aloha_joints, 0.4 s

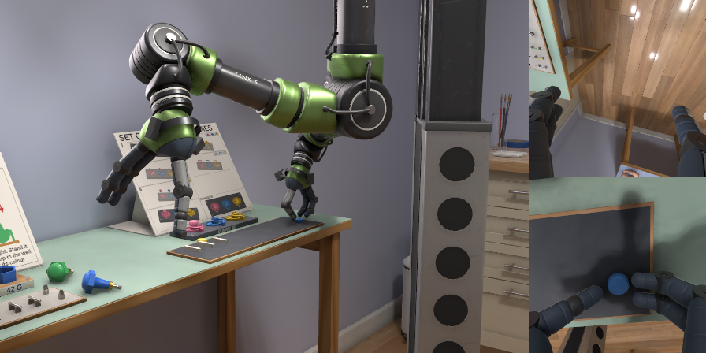R joints 73 -3 77 29 -102 47, 217 -485 839, 0 0 -100, -50 -86 0, 30, tips 0 -24 130, 12 23 131, -12 23 130. L joints 29 -8 119 -35 -111 -63, 368 447 1057, 31 17 -93, -86 47 -20, 126, tips 0 75 145, 12 -74 147, -12 -74 147. Torso joints 827. Base. Camera 68 1386 1264, 13 -98 -16, -99 -13 0
[0.504, -0.139, 2.077, -0.612, -1.940, -1.097, 1.00, 0.000, 0.075, 0.145, 0.012, -0.074, 0.147, -0.012, -0.074, 0.147, 1.268, -0.044, 1.340, 0.504, -1.781, 0.815, 0.24, 0.000, -0.024, 0.130, 0.012, 0.023, 0.131, -0.012, 0.023, 0.130, 0.827, 0.000, 0.000, 0.000]

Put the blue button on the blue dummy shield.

[0.504, -0.139, 2.077, -0.612, -1.939, -1.097, 1.00, 0.000, 0.075, 0.145, 0.012, -0.074, 0.147, -0.012, -0.074, 0.147, 1.269, -0.032, 1.297, 0.501, -1.754, 0.798, 0.24, 0.000, -0.025, 0.130, 0.012, 0.022, 0.131, -0.012, 0.023, 0.130, 0.827, 0.000, 0.000, 0.000]
